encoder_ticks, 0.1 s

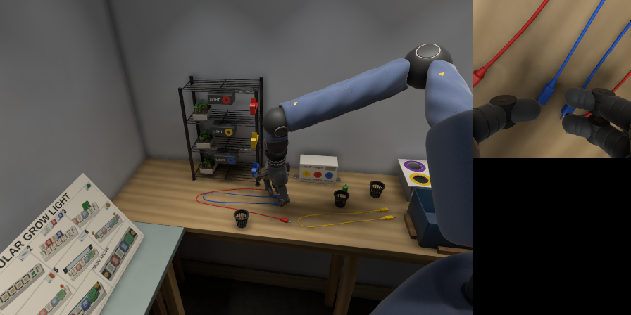R joints 116 23 -118 107 -71 11 172, 756 -91 35, 10 -9 -99, 99 -2 10, 22, tips 0 -23 159, 15 21 161, -15 22 160. Torso joints 577. Base. Camera -54 334 820, 79 -27 -55, -35 -94 -5
3368,2312,703,3266,1241,2173,4005,22,0,-23,159,15,21,161,-15,22,160,577,0,0,2048

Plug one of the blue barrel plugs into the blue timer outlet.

3348,2304,700,3264,1252,2154,4013,22,0,-23,159,15,21,160,-15,22,160,578,0,0,2048
